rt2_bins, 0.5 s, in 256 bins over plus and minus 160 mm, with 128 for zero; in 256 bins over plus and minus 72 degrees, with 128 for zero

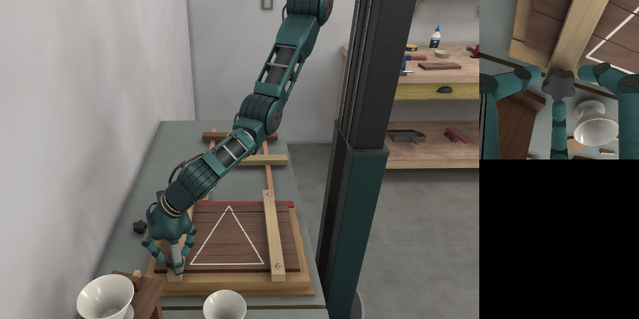R 430 432 107, 0 0 -100, -98 18 0, 49, tips 0 -32 152, 29 16 152, -28 16 152. Base. Camera 285 1035 739, -1 -86 -52, -100 2 -1

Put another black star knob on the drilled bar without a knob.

0 128 128 143 128 128 128 168 128 128 129 128 128 128 128 128 128 128 128 128
